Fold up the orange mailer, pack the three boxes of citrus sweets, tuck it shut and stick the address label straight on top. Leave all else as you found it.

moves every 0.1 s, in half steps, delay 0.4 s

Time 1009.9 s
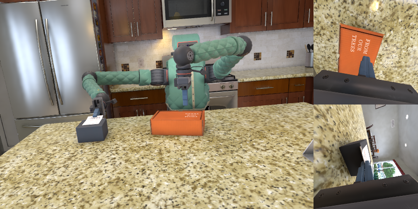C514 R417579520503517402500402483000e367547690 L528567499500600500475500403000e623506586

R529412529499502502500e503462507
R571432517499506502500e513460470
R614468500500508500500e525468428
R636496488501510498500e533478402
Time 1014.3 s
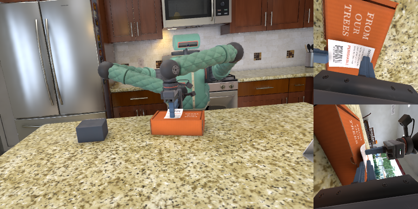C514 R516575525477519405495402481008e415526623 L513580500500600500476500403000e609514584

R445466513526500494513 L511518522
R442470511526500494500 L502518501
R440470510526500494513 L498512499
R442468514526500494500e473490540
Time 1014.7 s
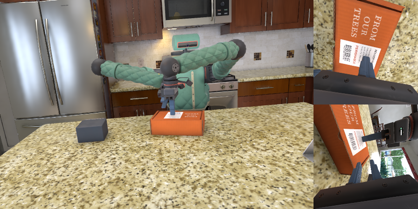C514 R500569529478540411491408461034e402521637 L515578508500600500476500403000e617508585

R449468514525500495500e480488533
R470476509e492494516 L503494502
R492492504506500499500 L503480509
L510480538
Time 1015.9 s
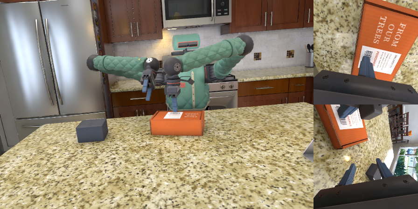C514 R482560533482564425485423438060e393517651 L517580519500600500476500403000e624506587

hold
hold
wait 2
R504496501
hold
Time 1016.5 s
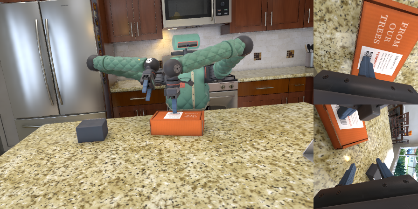C514 R482560533482564426485423438060e393517651 L517581518500600500476500403000e624506586

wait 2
L506470499e484496502
L512432496500500500514
R502496504 L534418489
L561432481500500500529
L579452469
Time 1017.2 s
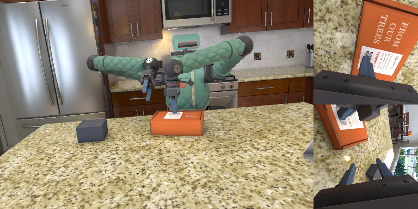C514 R482560533482564426485423438060e393517651 L517581518500600500476500403000e624505587

L584464465500500500516
L586470462e532508500
L586470462500500500515e529508500
L585468464e527512499
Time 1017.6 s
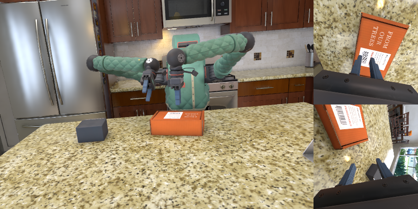C514 R482560533482564425485423438060e393517651 L526566515500600500476500403029e631501590

R502496504 L580472467e521514497
L552480480
hold
L501498503
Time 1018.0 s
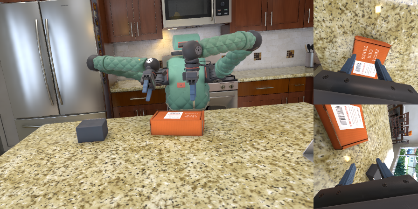C514 R482560533482564426485423438060e393517651 L541561507500600500476500403060e638500591

L501498503
hold
hold
L505496503
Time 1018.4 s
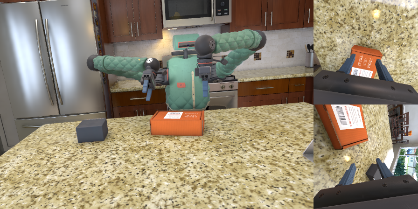C514 R482560533482564426485423438060e393517651 L552557503500600500476500403060e644500592

L505496503
hold
hold
hold
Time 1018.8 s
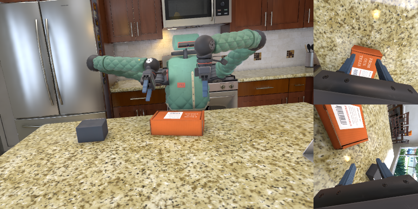C514 R482560533482564426485423438060e393517651 L552557503500600500476500403060e644500592

hold
hold
hold
hold
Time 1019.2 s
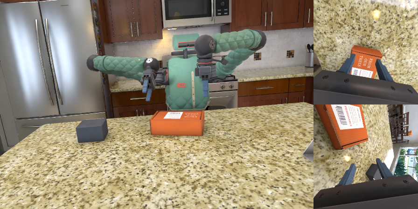C514 R482560533482564426485423438060e393517651 L552557503500600500476500403060e644500592

hold
hold
hold
hold
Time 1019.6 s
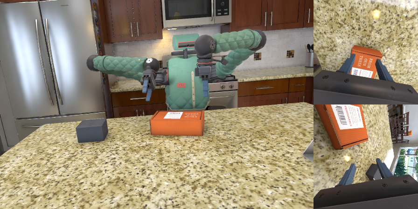C514 R482560533482564426485423438060e393517651 L552557503500600500476500403060e644500592

done
